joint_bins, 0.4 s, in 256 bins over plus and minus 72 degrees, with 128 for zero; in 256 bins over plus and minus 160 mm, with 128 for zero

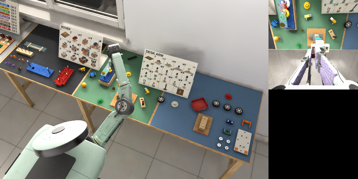R joints 30 117 -80 64 -68 110 41, 792 65 317, 0 0 -100, 0 -100 0, 8. Torso joints 589. Base. Camera -127 -519 1669, 51 26 -82, 41 -91 -3

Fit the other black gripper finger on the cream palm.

128 128 128 128 128 128 128 43 128 128 128 128
